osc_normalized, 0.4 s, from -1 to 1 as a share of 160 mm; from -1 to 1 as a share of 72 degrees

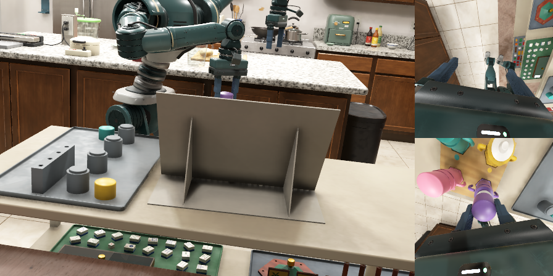R 429 -264 185, 0 0 -100, -61 -80 1, 46. L 372 282 310, 0 0 -100, 0 -100 0, 110. Base. Camera 1041 -1583 494, -43 85 -29, 88 47 8

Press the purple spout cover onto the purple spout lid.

[0.003, 0.000, -0.014, 0.000, 0.000, 0.000, 0.34, 0.000, 0.000, 0.000, 0.000, 0.000, 0.000, -1.00, 0.000, 0.000, 0.000]
